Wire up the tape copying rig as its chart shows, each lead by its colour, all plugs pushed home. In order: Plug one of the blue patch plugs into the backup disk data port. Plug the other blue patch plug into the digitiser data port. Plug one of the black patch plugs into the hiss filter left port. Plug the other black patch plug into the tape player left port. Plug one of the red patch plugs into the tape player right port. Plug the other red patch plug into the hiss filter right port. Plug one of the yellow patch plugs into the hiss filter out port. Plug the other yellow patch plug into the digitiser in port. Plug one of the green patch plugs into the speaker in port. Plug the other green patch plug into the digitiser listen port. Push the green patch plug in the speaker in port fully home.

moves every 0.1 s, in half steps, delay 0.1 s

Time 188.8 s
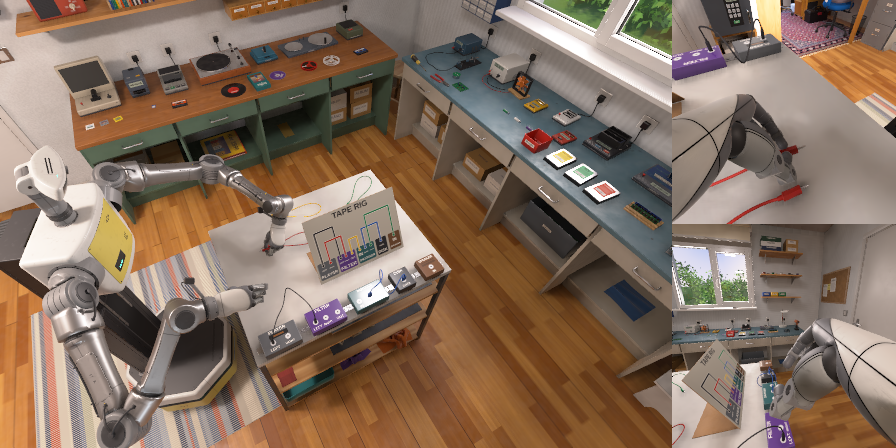C552 R435749380533570563592462494015t516529623i518572623m507547580r489544571e352775289 L415839474449586501472482594000t518460622i519438623m507452568r489453560e358773533

R486544503488498519500 L515450519486496485500t500492497
R477580506484496527500 L524420531481494474500t500492497
R470610505482494527500 L531398542477492465500t500492497i502508496e466462562
R464626505496492507500 L533384541477490458500t500490497i502509496
R461628501511494485500 L530380538483488455500t500489496i502511495
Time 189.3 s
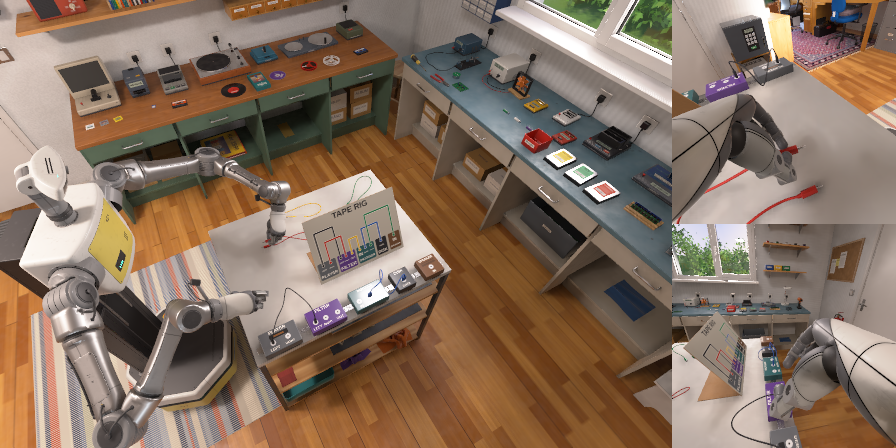C552 R430768380517581556598479500015t516529623i518572623m507547580r489544571e347778287 L422821480468594486465502594000t518460622i519439623m507452568r489453560e350766547

R465606499518496475500 L522376532488486453500t501487495i502512494
R472574497516496475500 L515374525492486452500t501486494i502513493
R485538500508498484500 L509374520498486451500t500486494
R494516501 L506376515502484452500t501485494i502514493e453450545
L500374508507482453500t500485494
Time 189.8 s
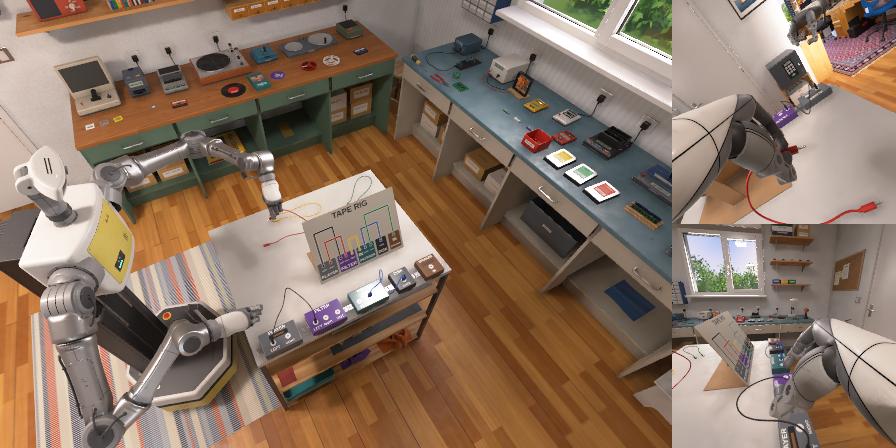C552 R424787381528571565593463501015t516529623i518572623m507547580r489544571e327798291 L429791486508597478461523589000t518459622i519439623m507452568r489453560e339758558

L494374501511482454500t501485494
L489374497516482457500t500485494
L486372493520482458500t500485494
L481374488523482461500t500485493
L478376487526482465500t500485493
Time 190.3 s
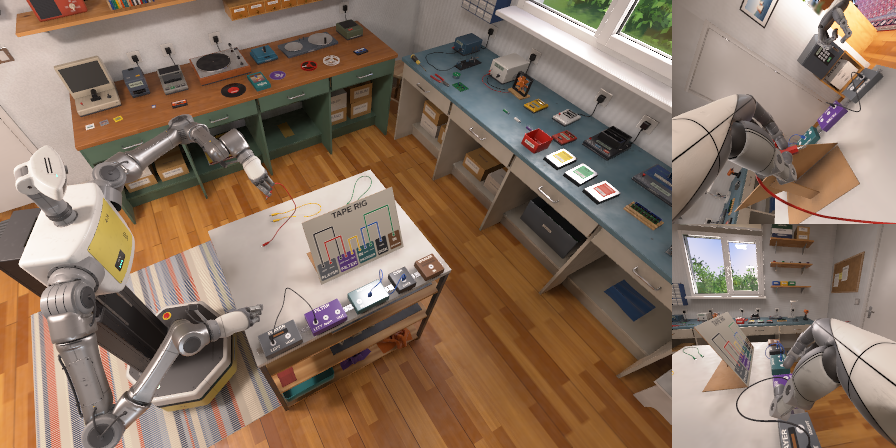C552 R424787381528571565593463500015t516529623i518572623m507547580r489544571e327798292 L429755487550586497457528586000t518459623i519439624m507452568r489453560e331743566

L480376493531480466500t500485493
L484378500533478467500t500485494
L490382509538476470500t500485494
L495390522541476473500t500485493
L508408549540476478500t500485493
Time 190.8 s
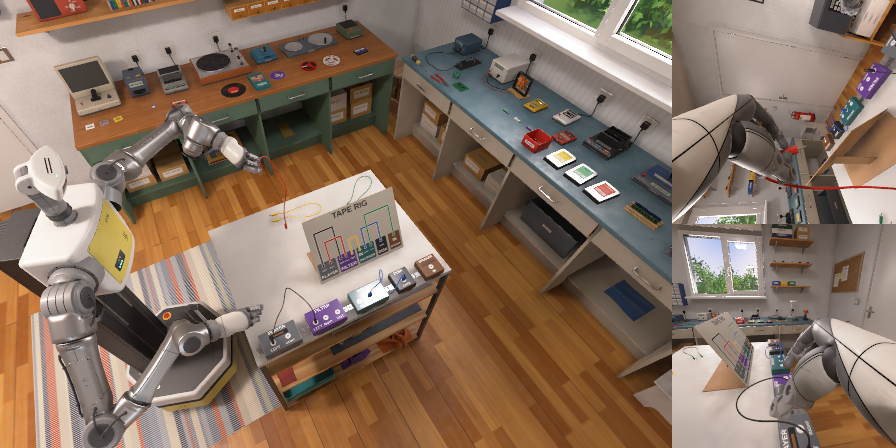C552 R424787381528571565593463500015t516529623i518572623m507547580r489544571e327798292 L426725488569567527449518584000t518459623i519439624m507452568r489453560e336730563

L518430574537476483500t500485493
L521460577530482488500t500485493
L518480565521488493500t500485493
L512494538512494497500t500485493
L503500514t500489495i501509495
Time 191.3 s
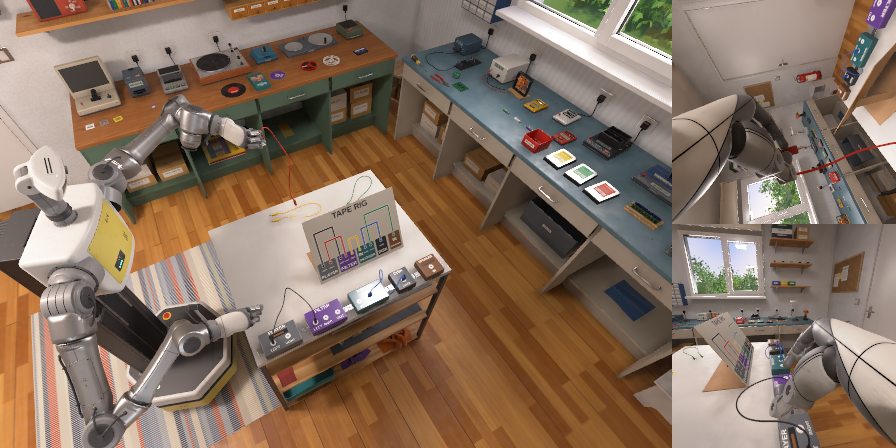C552 R424787381528571565593463500015t516529623i518572623m507547580r489544571e327798292 L431708505570545556436503577000t518459623i519439624m507452568r489453560e336721562

Lt500493497i501506497
Lt500493497
Lt499493497
Lt500493497
R499502502 Lt499493497
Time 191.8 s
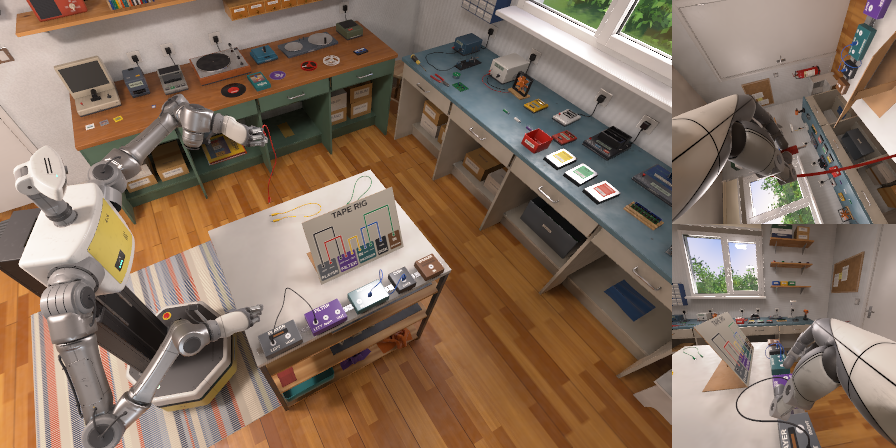C552 R424787381528571565593463500015t516529623i518572623m507547580r489544571e327798292 L431708507569544557436502577000t518459623i519439624m507452568r489453560e336721563

R497504503 Lt499493497
Lt499493497
Lt499493497
Lt499493497
Lt499493497
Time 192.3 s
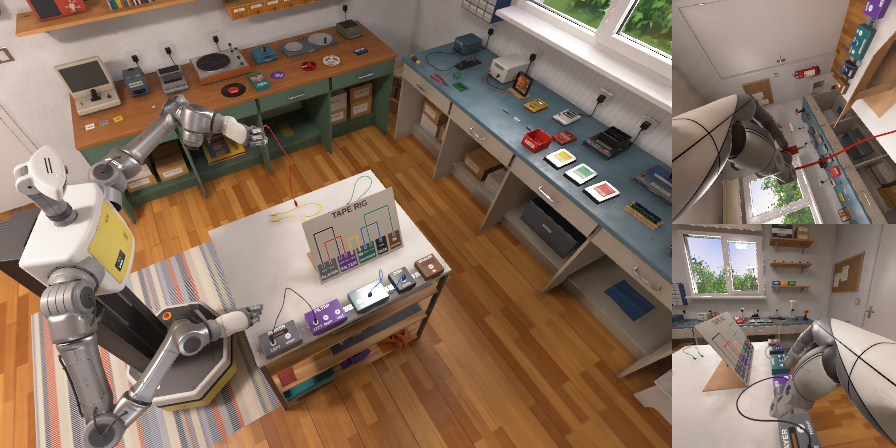C552 R424788381528571565593463500015t516529623i518572623m507547580r489544571e327799292 L432708507569544557436502577000t518460622i520439623m507452568r489453560e336721563

Lt499493497
Lt499493497 B500498502
Lt499492497 B499495505
Lt499492497 B497490509
R497502497502500500500 Lt499492497 B496486513
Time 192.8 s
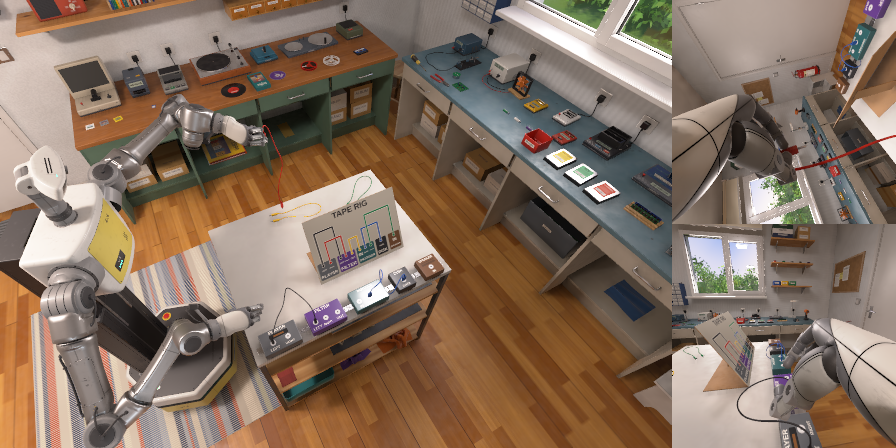C552 R424788382527571565593463501015t516529623i518572623m507547580r489544571e328799291 L431708507569544558435502576000t518460622i520439623m507452568r489453560e334721561

Lt499493497 B496481518
Lt499493497 B495477522
Lt499493497 B494473526
Lt499492497 B493469529
Lt499492497 B492465533
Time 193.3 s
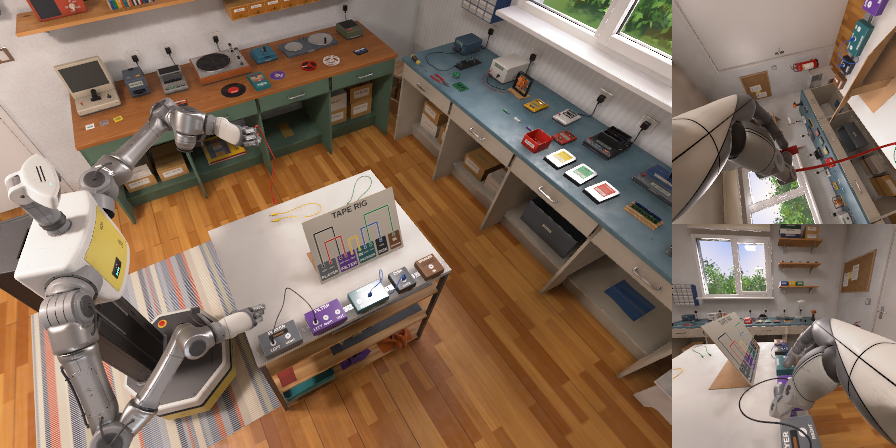C552 R426788381523571567593463507015t516529623i518572623m507547580r489544571e335799285 L424708507565544562430502572000t518460622i520439623m507452568r489453560e324721555

Lt499492497 B491461537
Lt499493497 B491457541
R500500498 Lt499493497 B490453544
Lt499492497 B489450547
Lt499492497 B489447550
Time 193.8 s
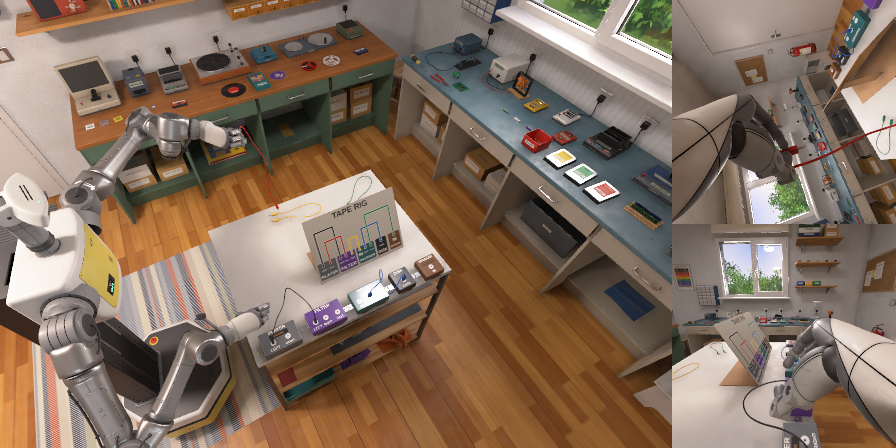C552 R429788381514571569591463520015t516529623i518572623m507547580r489544571e353799273 L410708505556544570421502561000t518460622i520439623m507452568r489453560e305721539

Lt499492497 B489443554
Lt499493497 B488440557
Lt499493497 B488438559
Lt499492497 B487435562
Lt499492497 B487432564
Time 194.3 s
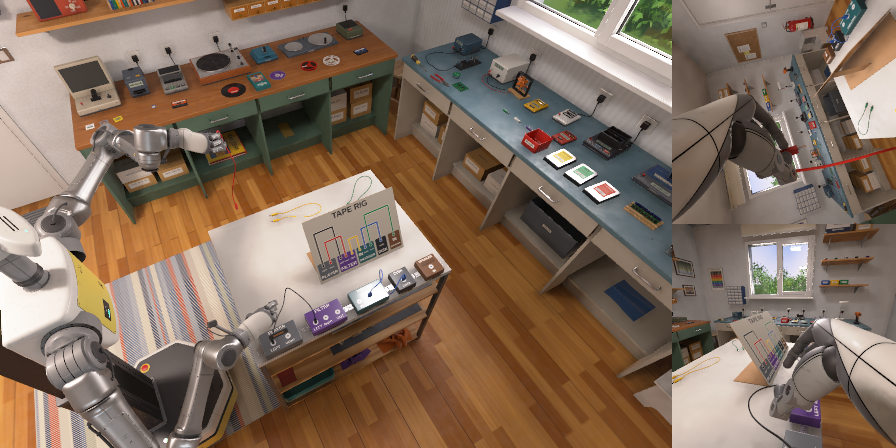C552 R435788382498571571584463539015t516529623i518572623m507547580r489544571e387799259 L389708499539544581410502543000t518460622i520439623m507452568r489453560e277721506

Lt499492497 B486430565
Lt499492497 B487429567
Lt499492497 B486427569
Lt499492497 B486425570
Lt499492497 B486423572
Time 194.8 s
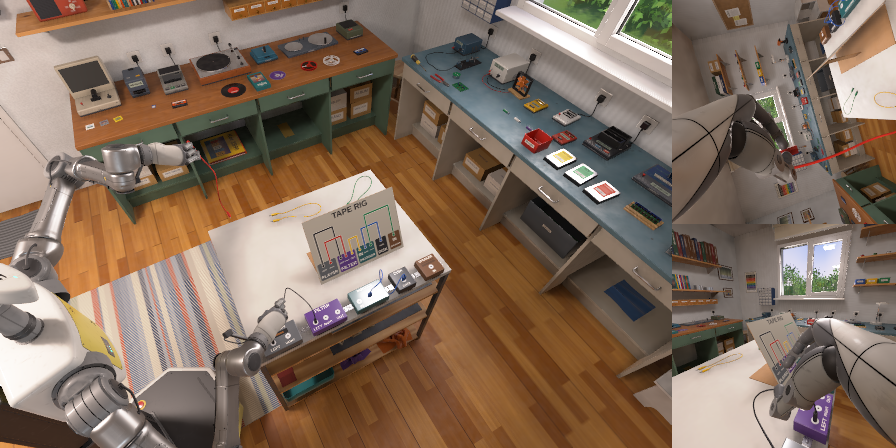C552 R441787381481570569573462558015t516529623i518572623m507547580r489544571e425799255 L369706483519543588402502520000t518460622i520439623m507452568r489453560e256721466

Lt499492497 B487424573
Lt499492497 B486423573
Lt499492497 B485423573
Lt499492497 B485422573
Lt499492497 B485422573
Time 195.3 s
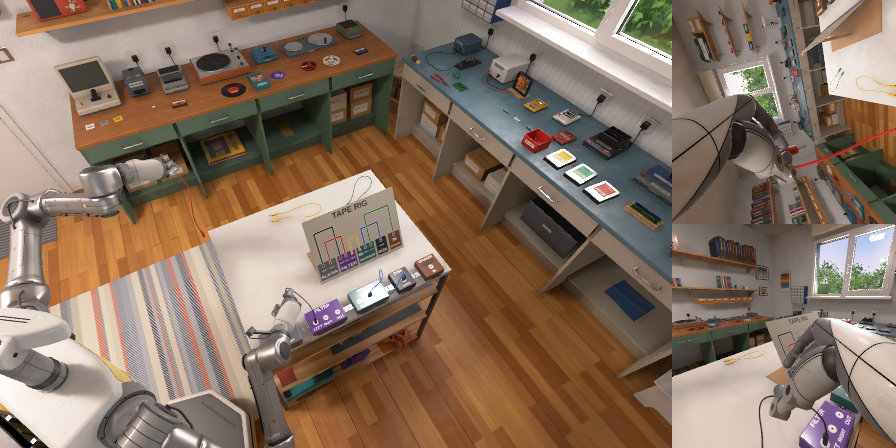C552 R446787388464570561555463575015t516529623i518572623m507547580r489544571e465800261 L349708468495544590400502493000t518460622i520439623m507452568r489453560e244721417

Lt499492497 B486423573
Lt499492497 B487423572
Lt499492497 B487423572
Lt499492497 B486424572
Lt499492497 B486426570
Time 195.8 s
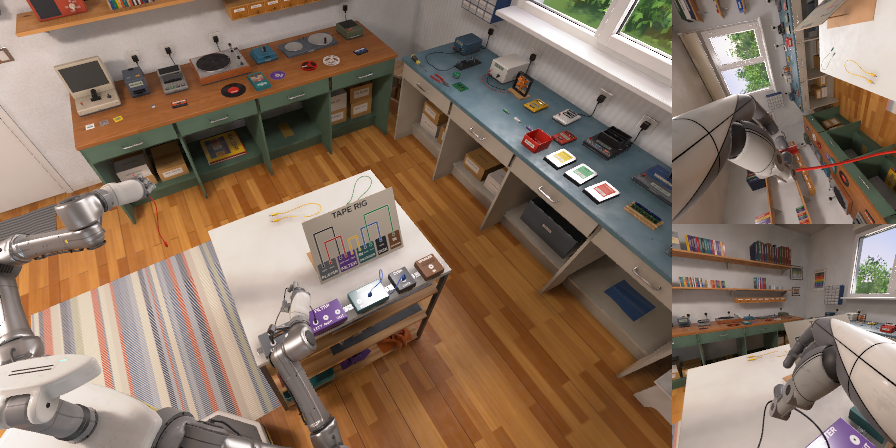C552 R452788393449570550534463587015t516529623i518572623m507547580r489544571e502799275 L338708445471544585405501468000t518460622i520439623m507452568r489453560e250721371

Lt499492497 B486428568
Lt499492497 B487430567
Lt499492497 B487432565
Lt499492497 B487434562
Lt499492497 B487436559
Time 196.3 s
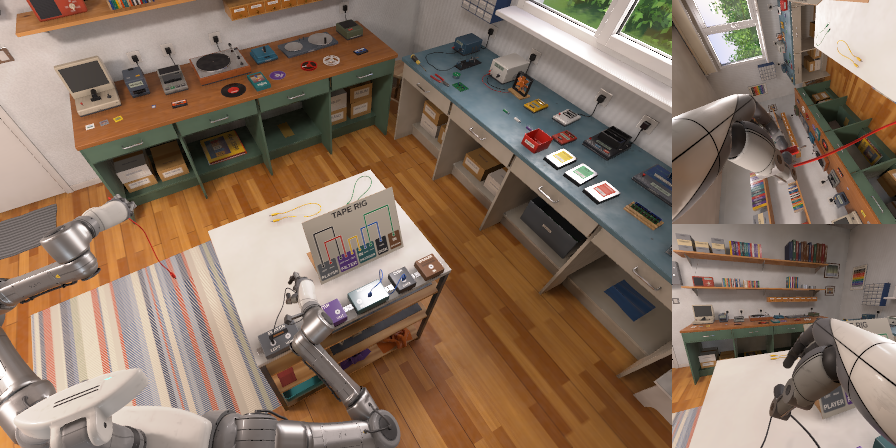C552 R453788399440571537514463592015t516529623i518572623m507547580r489544571e527798290 L330708425454544577415502448000t518460622i520439623m507452568r489453560e261720338

Lt499492497 B488439557
Lt499492497 B488442555
Lt499492497 B489446552
R499498496 Lt499492497 B489449549
Lt499492497 B490452545
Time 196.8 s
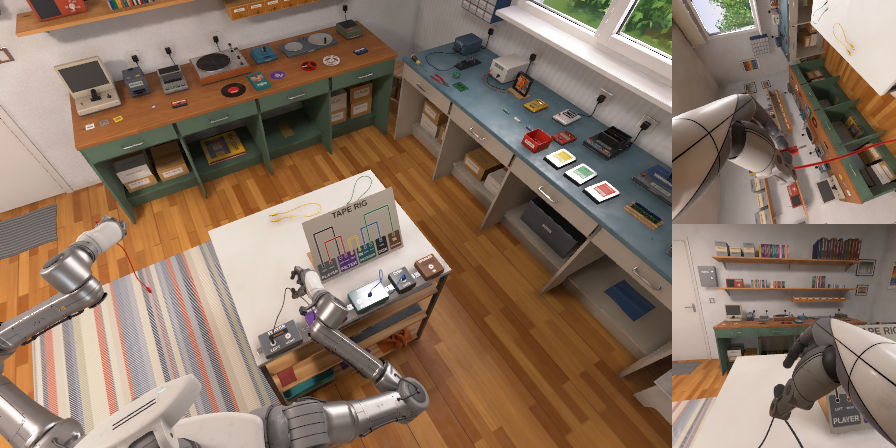C552 R455788404433570523493463593015t516529623i518572623m507547580r489544571e552799316 L329708403438544565428502430000t518460622i520439623m507452568r489453560e282720300

Lt499492497 B491455542
Lt499492497 B491459539
Lt499492497 B492464535
Lt499492497 B493468531
Lt499492497 B494471527
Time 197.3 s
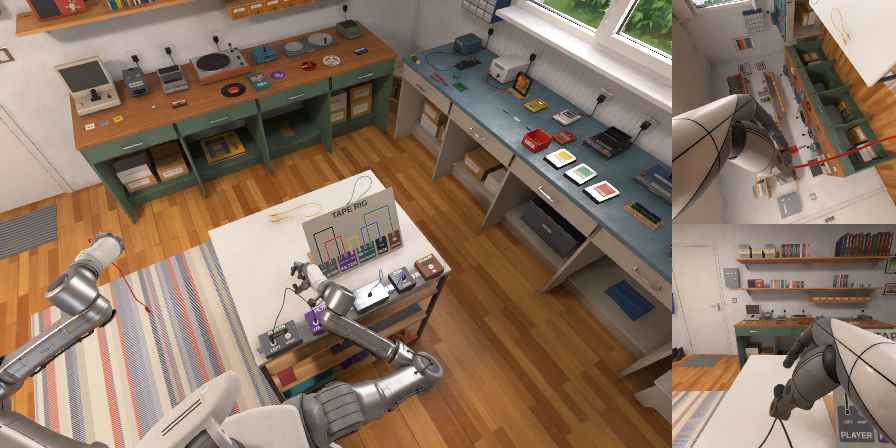C552 R455788408430570513480463591015t516529623i518572623m507547580r489544571e563799334 L331708389429544555439502421000t518460622i520439623m507452568r489453560e298720282

Lt499492497 B494475523
Lt499492497 B495480519
Lt499492497 B496485515
Lt499492497 B497489511
Lt499492497 B498493507
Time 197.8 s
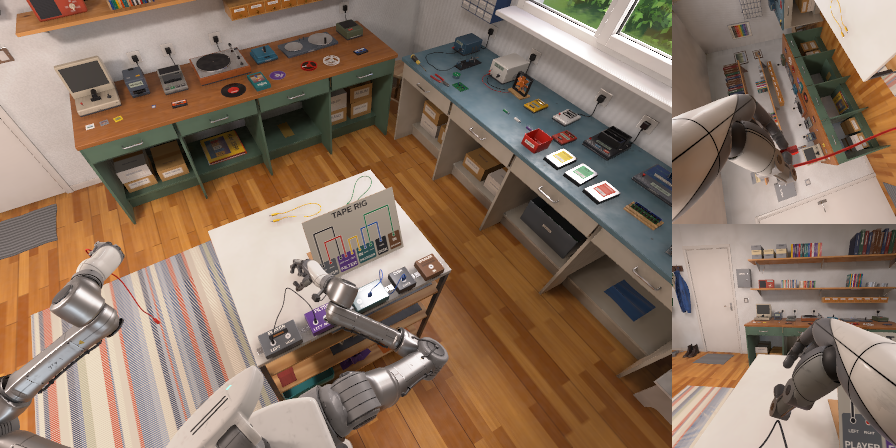C552 R455788410429570508474463589015t516529623i518572623m507547580r489544571e568799343 L333708381425544550445502417000t518460622i520439623m507452568r489453560e306720273

Lt499492497
Lt499492497
Lt499492497
Lt499492497
Lt499492497
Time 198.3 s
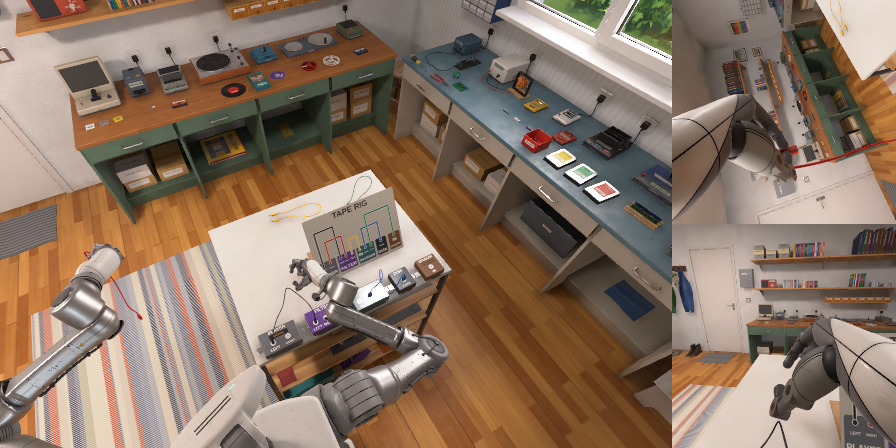C552 R455788410430571508473463589015t516529623i518572623m507547580r489544571e568799343 L332708380425544549446502416000t518460622i520439623m507452568r489453560e307720273

Lt499492497
Lt499492497
Lt499492497
Lt499492497
Lt499492497
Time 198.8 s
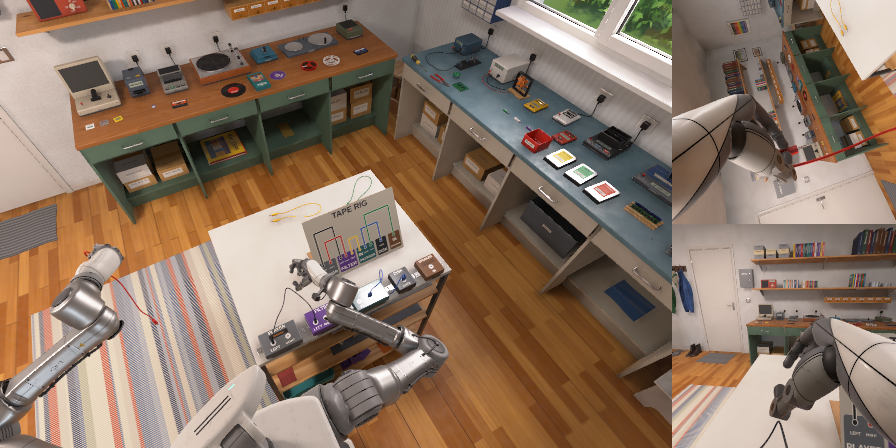C552 R455788410430570508473463589015t516529623i518572623m507547580r489544571e568799343 L332708380425544549446502416000t518460622i520439623m507452568r489453560e307720273

Lt499492497
Lt499492497 B500498500
Lt499492497 B499492500
Lt499492497 B499484500
Lt499492497 B498475500
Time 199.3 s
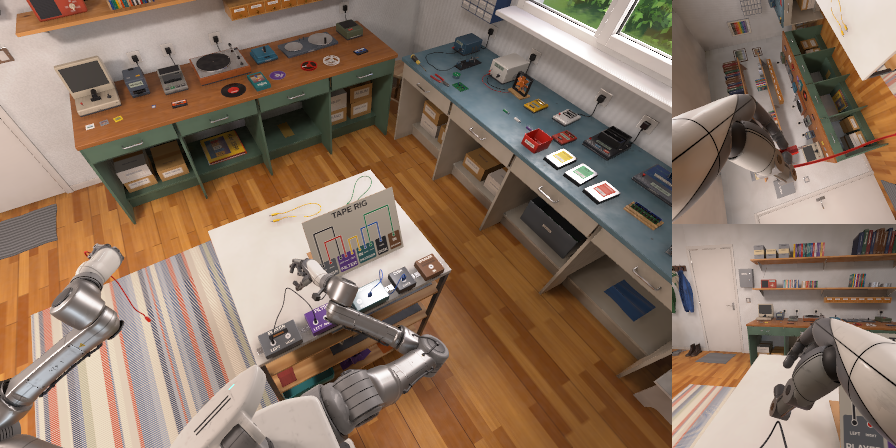C552 R455788410430571508473463589015t516529623i518572623m507547580r489544571e569799344 L333708381425544550446502416000t518460622i520439623m507452568r489453560e308720273

Lt499492497 B498467500
Lt499492497 B497459500
Lt499492497 B497452501
Lt499492497 B496446501
Lt499492497 B495441500
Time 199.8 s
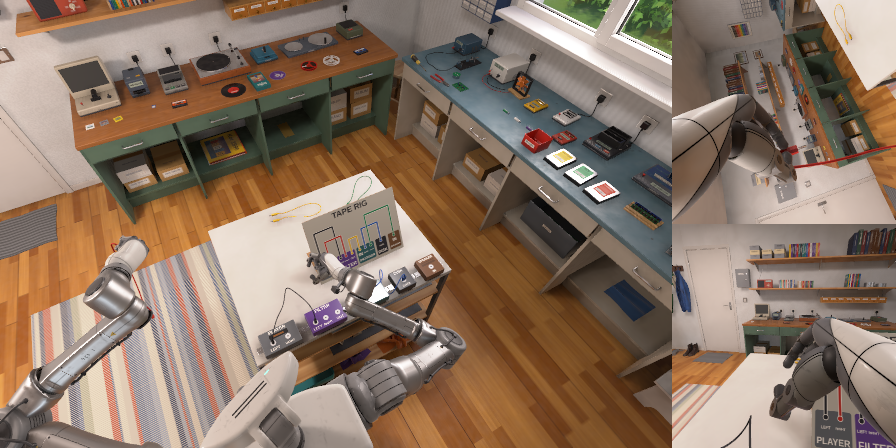C552 R475788418430571508473463589015t516529623i518572623m507547580r489544571e591799353 L352708389425544549446502416000t518460622i520439623m507452568r489453560e330720282

Lt499492497 B495436500
Lt499492497 B495432500
Lt499492497 B495429501
Lt499492497 B495427501
Lt499492497 B495426501
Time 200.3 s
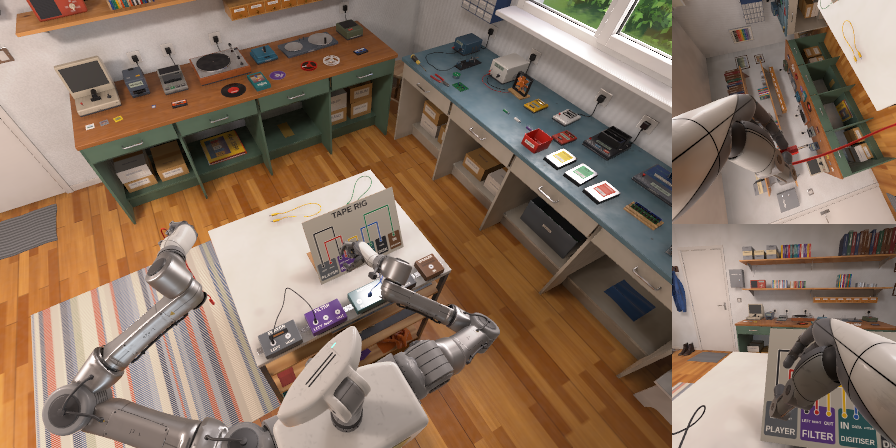C552 R507788432429571508472463589015t516529623i518572623m507547580r489544571e624799367 L384708402425544549446502416000t518460622i520439623m507452568r489453560e363720295

Lt499492497 B494426500
Lt499492497 B494428500
Lt499492497 B495430500
Lt499492497 B495433500
Lt499492497 B496436500
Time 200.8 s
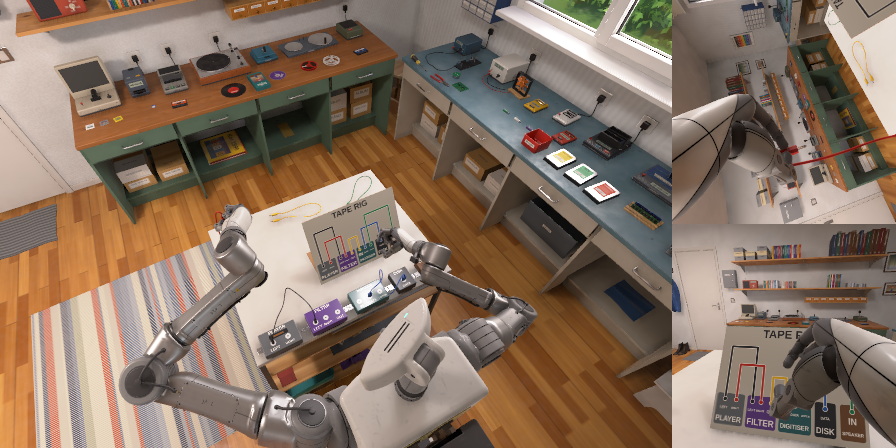C552 R541788446429570508472463589015t516529623i518572623m507547580r489544571e658799381 L419708416425544549446502416000t518460622i520439623m507452568r489453560e397720309

Lt499492497 B496442500
Lt499492497 B496448501
Lt499492497 B496454501
Lt499492497 B497461500
Lt499492497 B498469500
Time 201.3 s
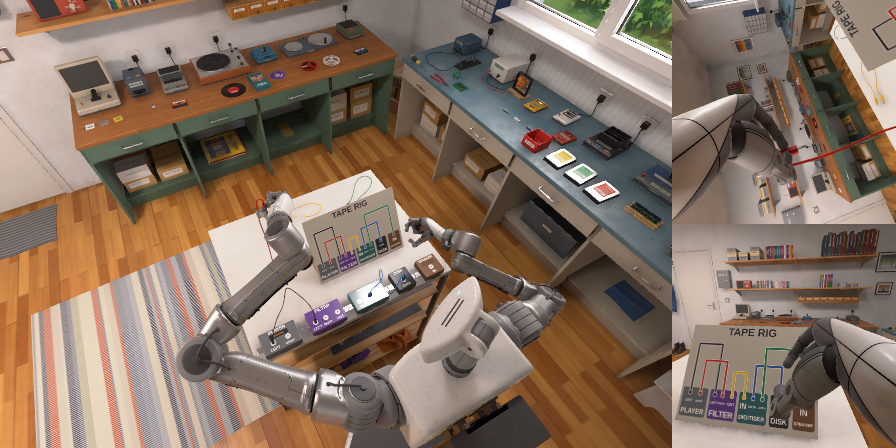C552 R565788456429570507472463589015t516529623i518572623m507547580r489544571e678799390 L443708426425544549446502416000t518460622i520439623m507452568r489453560e418720317

Lt499492497 B499477500
Lt499492497 B499485500
Lt499492497
Lt499492497
Lt499492497
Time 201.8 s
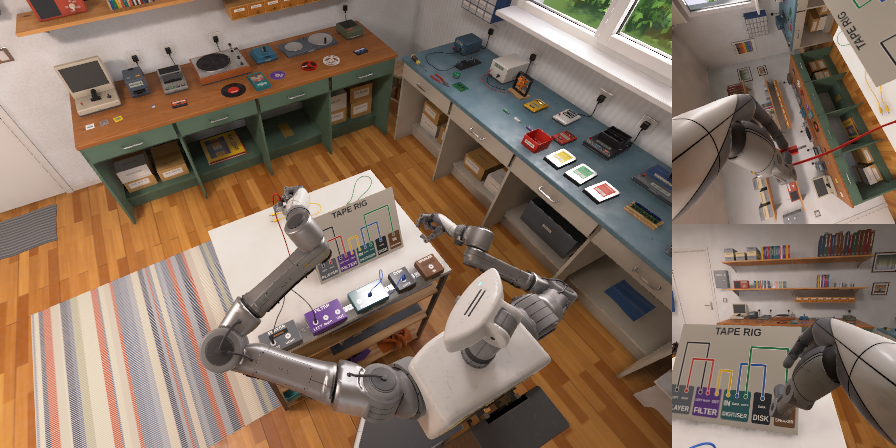C552 R575788460429570507472463589015t516529623i518572623m507547580r489544571e688799394 L453708431425544549446502416000t518460622i520439623m507452568r489453560e428720322

Lt499492497
Lt499492497
Lt499492497
Lt499492497
Lt499492497
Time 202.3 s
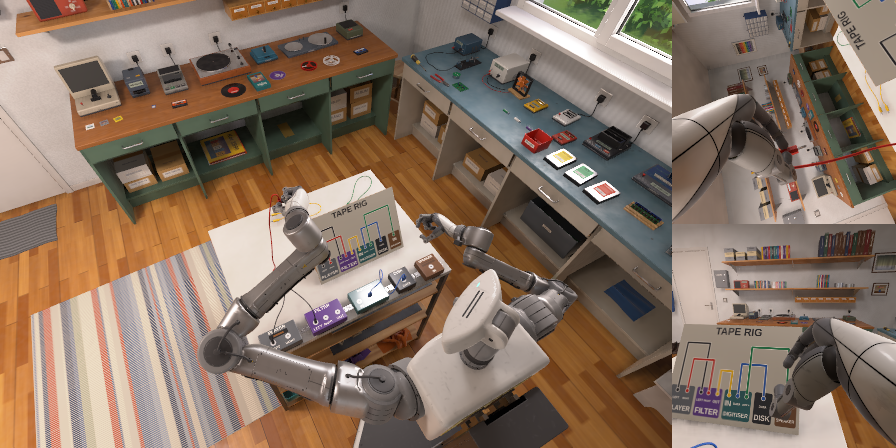C552 R574788460429570507472463589015t516529623i518572623m507547580r489544571e688799394 L452708430425544549446502416000t518460622i520439623m507452568r489453560e427720322

Lt499492497
Lt499491497
Lt499491497
Lt499492496
Lt499492496
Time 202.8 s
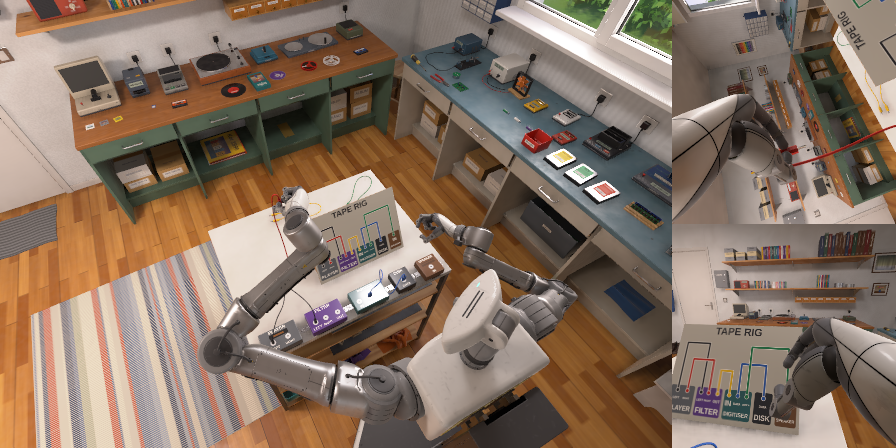C552 R574788460429571507472463589015t516529623i518572623m507547580r489544571e688799394 L452708430425544549446502416000t518459623i520439623m507452568r489453560e428720322

Lt499492496
Lt499492497i501506498
Lt499492497
L500498498t499492497
L482502500t498493497
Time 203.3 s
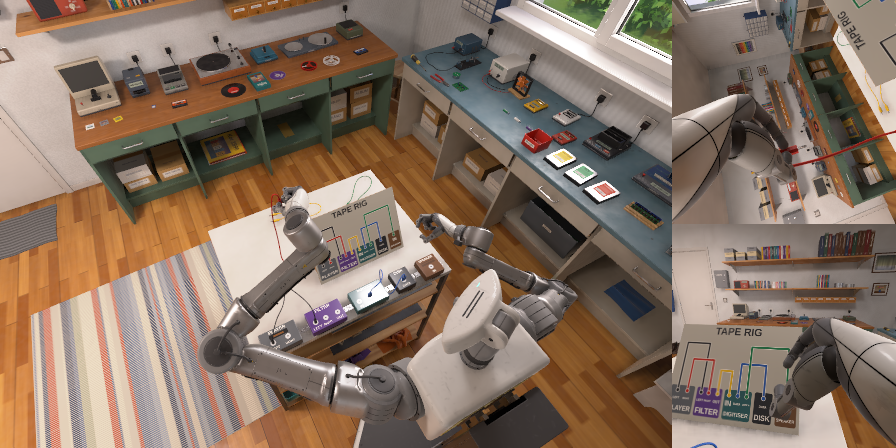C552 R574788460429570507472463589015t516529623i518572623m507547580r489544571e688799394 L452708430425544549446502416000t518459622i520439624m507452568r489453560e427720322

L455508503t498493497
R496500491505496497500 L419516508t498493497
R490504484511492495500 L393524510500500502500t498492497
R481508474518486491500 L387544510t499492497
R475512467524482488500 L396564503499500502500t499490496i501508496
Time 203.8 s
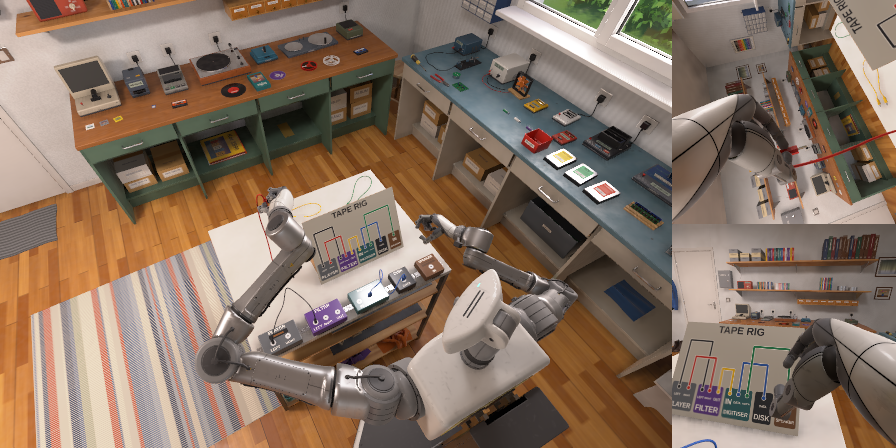C552 R573789458431572508468459586015t516529623i518572623m507547580r489544571e688799394 L434712433425544549446501416000t518459622i520439624m507452568r489453560e425725314

R472512464528480487500 L421588497t499489495i501510495
R474512461530480488500 L448606488t499489496
R473512459530480488500 L480618478t499491496i501508496
R473514459530480488500 L503620470t499493497i501506497
R474514461531480490500 L518616458500500502500t498491496i501507496
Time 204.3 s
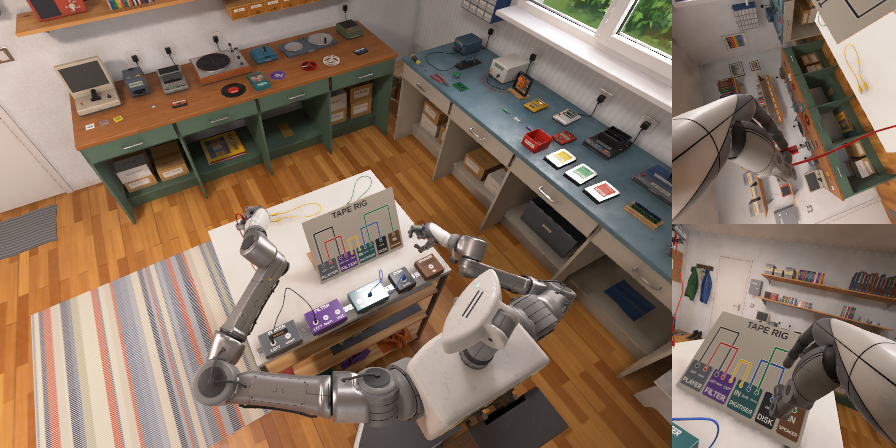C552 R566793449438576517449444566015t516529623i518572623m507547580r489544571e687800393 L420738430424544549446500416000t518459622i519439624m507452568r489453560e424738302

R474516463531480490500 L529612450t499490496i502509496
R474516461531480490500 L537600435t499488495i502510495
R474514461531480490500 L543590423t499487494i502512494
R475516459532482490500 L546580412t500485493i502513493
R476516461533482492500 L547574408t499485493i502514493
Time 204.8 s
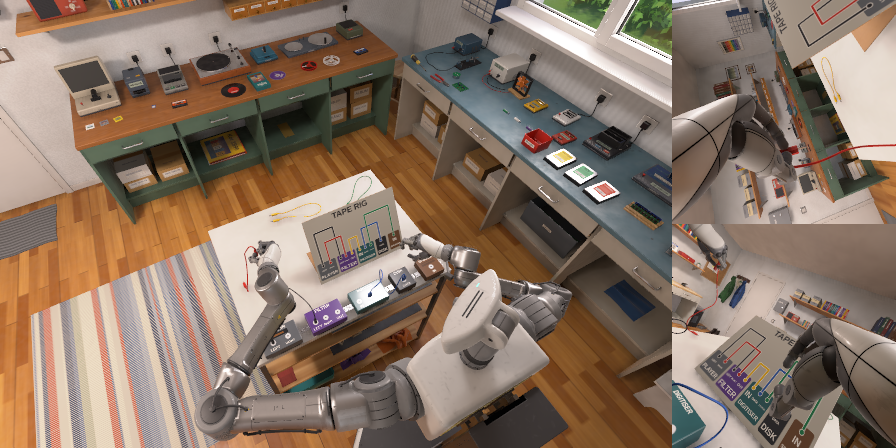C552 R559797440441576528434435538015t516529623i518572623m507547580r489544571e685802393 L428765415424543549446500416000t518459622i519439624m507452568r489453560e426751285

R474516461532482494500 L548572405t499485493e518518423
R474516461532482494500 L547572408t500485494e522524422
R474516461533482492500 L546578410t500484494e528536423
R474516461533482494500 L543582415t500484493e534550423
R474518461533484494500 L538592422t500484493e540558430
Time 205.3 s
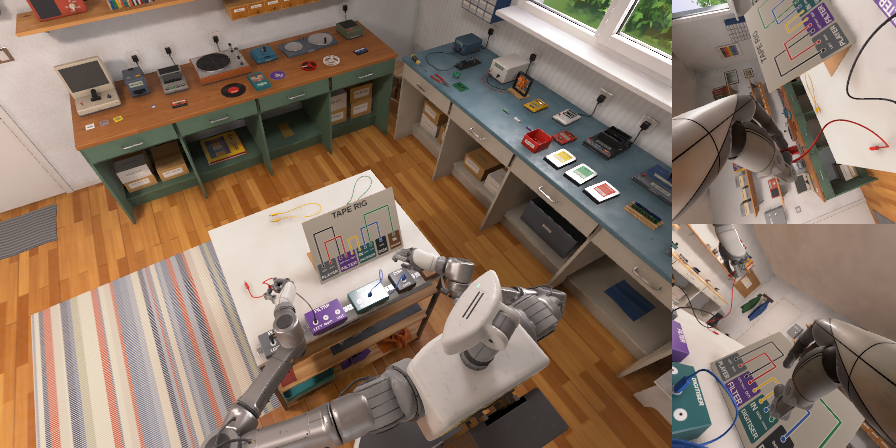C552 R552801431441571540426433510015t516529623i518572623m507547580r489544571e683805392 L439783393424543549446500416000t518459623i519439624m507452568r489453560e430757268

R476518461532484496500 L534600432t500485493
R479514466528486497500 L524610449t499485493
R485512475522490497500 L518618467t499486493i502513493
R492506485512494499500 L512614481t499487494i502511494
L508600490t498492496i501507496
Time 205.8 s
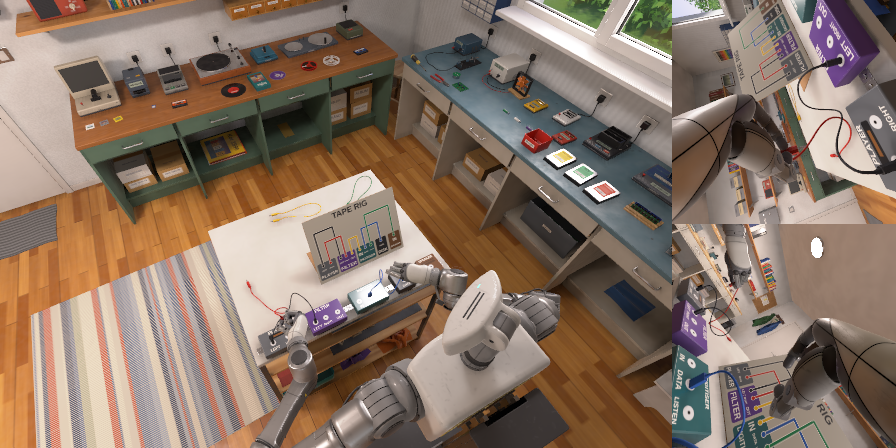C552 R546805423439560551424438482015t516529623i518572623m507547580r489544571e679808390 L447813377424543549446500416000t518459623i519439624m507452568r489453560e447781250

R502500500 L503578495t498493497i501506497
R502500500 L501556498t498492497e528538497
L501536498t498492497e515522500
L502522500t498492497
L501510498t498492497
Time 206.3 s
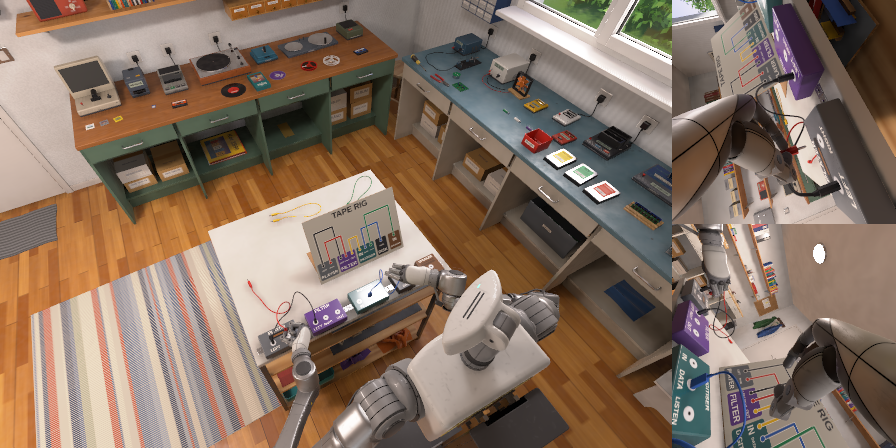C552 R546805422438560550424437481015t516529623i518572623m507547580r489544571e679809390 L447829377424543549446500416000t518460623i519439624m507452568r489453560e454790249

Lt498492497
Lt498492497
Lt498492496
Lt498492496
L502498500t498492497
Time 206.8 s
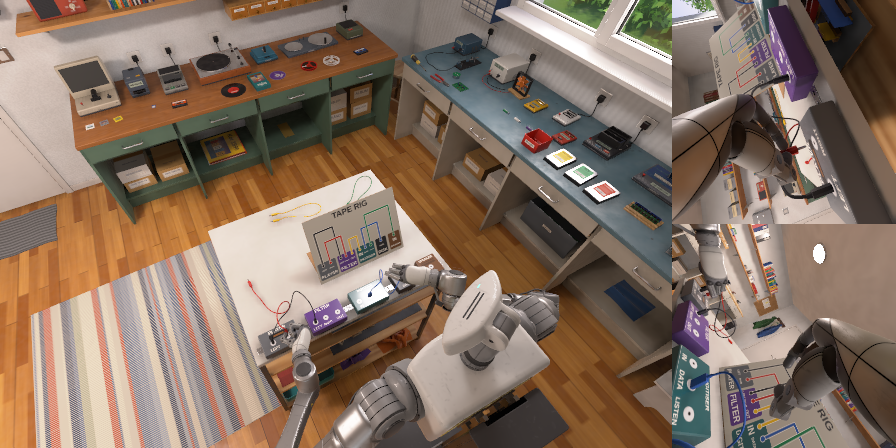C552 R546805422438560550424437481015t516529623i518572623m507547580r489544571e679809390 L447830376424543549446500416000t518460623i519439624m507452568r489453560e455791249

R502498500 L502498501t498492497
R504496501 L504496501t498492497
Lt498492497
L502496500t498492497
Lt498492497
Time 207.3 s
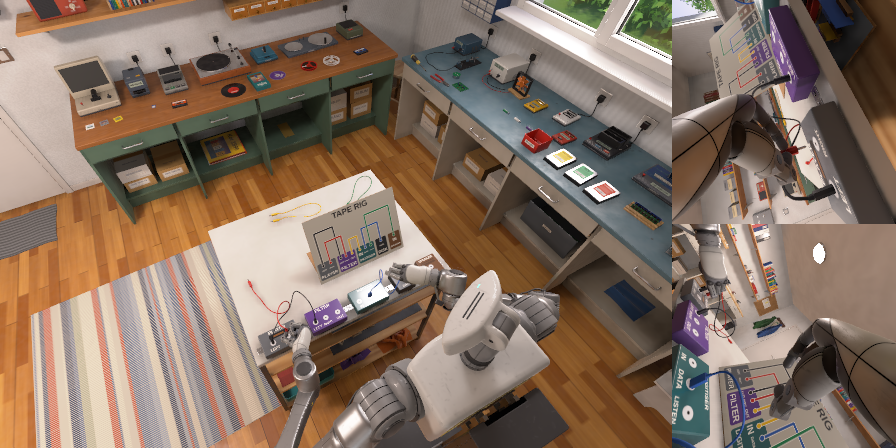C552 R546805423438560550424437481015t516529623i518572623m507547580r489544571e680808391 L447830377424543549446500416000t518460623i519439624m507452568r489453560e454791249

Lt498492497
L501502498t498492497
L501512496t498492497
L502518493500500498500t498492497
L503514495t498492497
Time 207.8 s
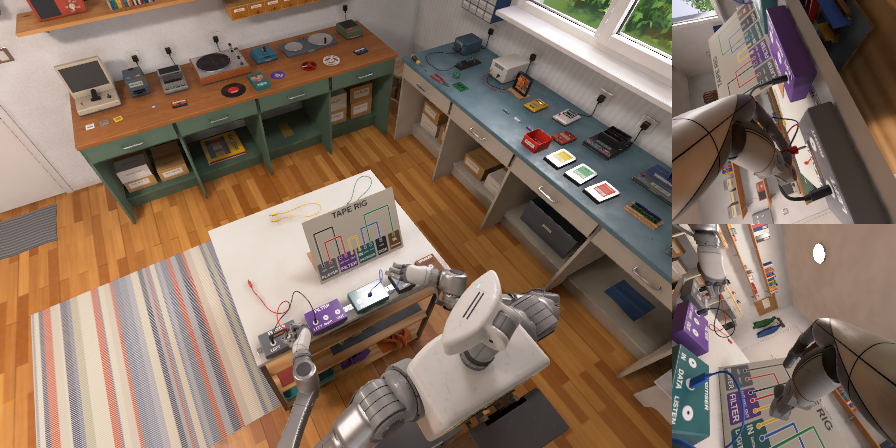C552 R546805423438560550424437481015t516529623i518572623m507547580r489544571e680808391 L447832376424544549446500416000t518460623i519439624m507452568r489453560e456792248

Lt498492497
L500502500t498492497
L500504500t498492497
L502506500t498492497
L502504500t498492497
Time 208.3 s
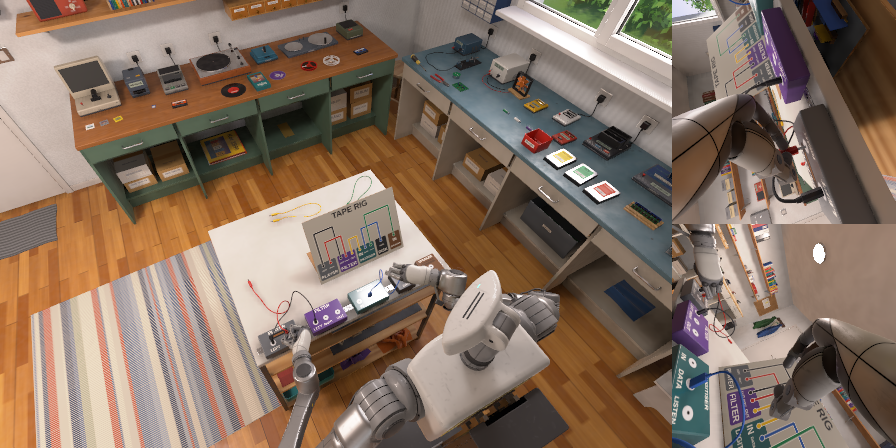C552 R546805423438560550424437481015t516529623i518572623m507547580r489544571e680808391 L447834376424544548446500416000t518460623i519439624m507452568r489453560e456793248

L502504500t498492497
L501504498t498492497
Lt498491496i502507497
Lt498489495i502509496
Lt498488495i502510495
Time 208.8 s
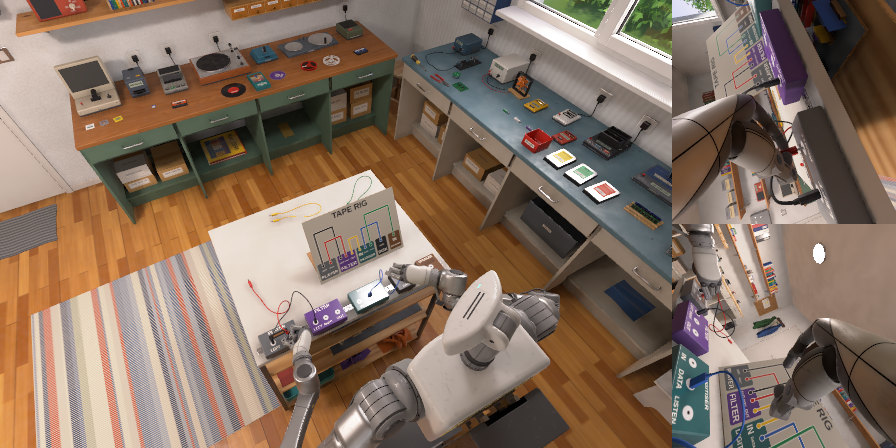C552 R546805423438560550424437481015t516529623i518572623m507547580r489544571e680808391 L447835376425544549446500416000t518460622i520439624m507452568r489453560e457794248

Lt498487494i501511494
Lt499482492i502516491r500501500
Lt500475487i504522486
Lt501475487
Lt500475487i497521486
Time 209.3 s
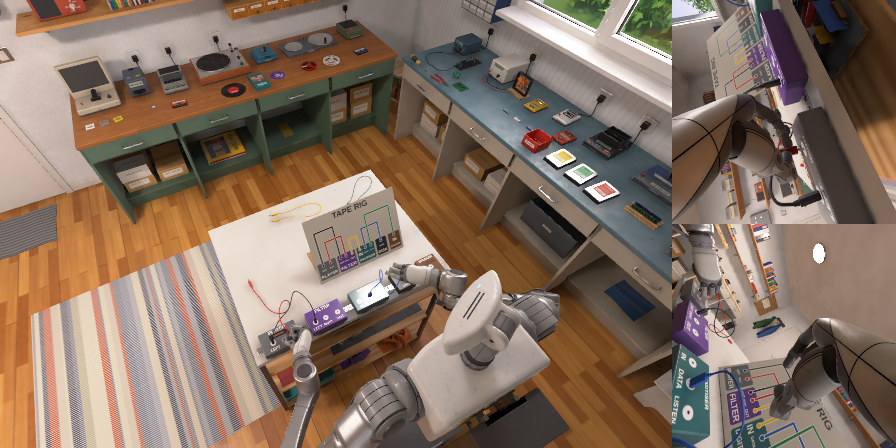C552 R546805423438560550424437481015t516529623i518572623m507547580r489544571e680808391 L448835377425544549446501416000t518459622i523438624m507452568r489454560e458794248

L500500498t500476488i501523485
L500502498t500482492i502519489r500499499
L500506500t499487495i501513493m500499499
L502508500t499486494i502513493
L502508500t499483492i503515491
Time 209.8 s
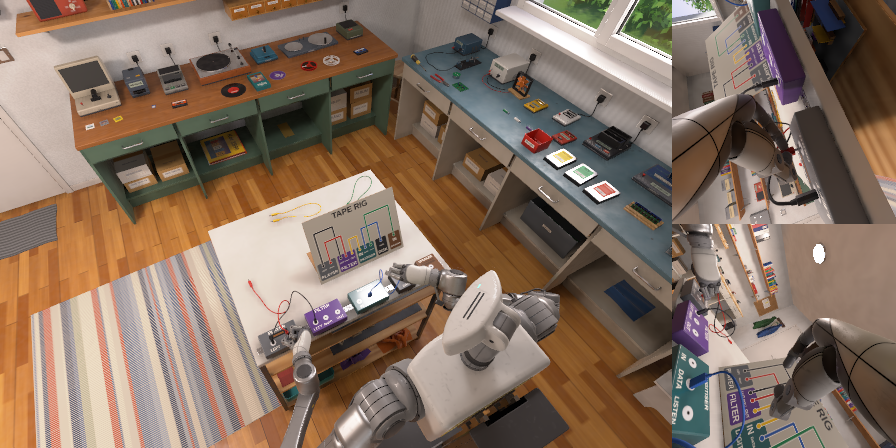C552 R546805423438560550424437481015t516529623i518572623m507547580r489544571e680808391 L447836376424544549446500416000t518459623i519439624m507451567r489453559e458795248

L501508498t500481491i504518490m500500501r500500501
L500508500t500478489i504520488
L502510500t501476488i505522486
L502510500t501474487i505523485
L501512498t501474487
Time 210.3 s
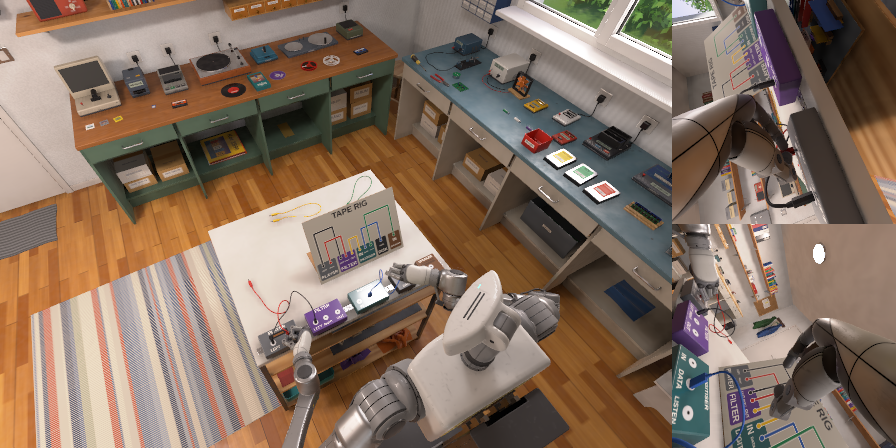C552 R546805423438560550425437481015t516529623i518572623m507547580r489544571e680808391 L447837376424544549446500416000t518459623i519439624m507451568r489453560e459796248

L500514498t501474487
Lt501474487
Lt501474486
Lt501474487
Lt501474487
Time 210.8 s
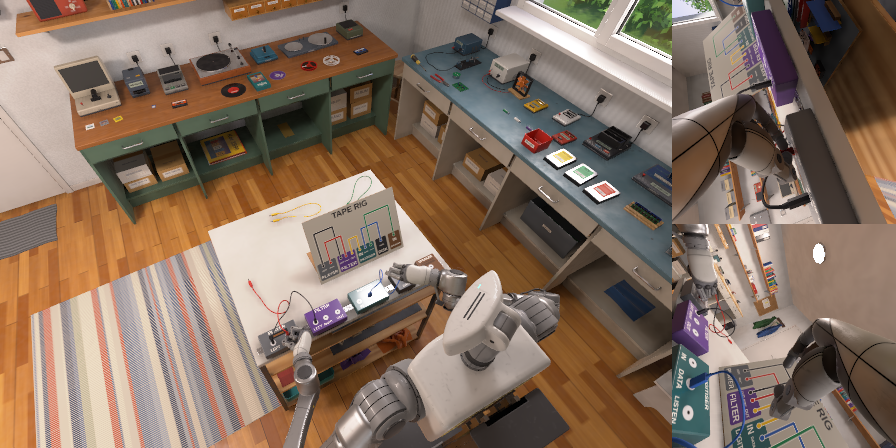C552 R546805423438560550424437481015t516529623i518572623m507547580r489544571e680808391 L447838376424544549446500416000t518459623i519439624m507451568r489453560e460797248

Lt501474487
L502498500t501475487
L502496500t501475486
Lt501475487
Lt500476487i504522486
Lt501475487i505523485
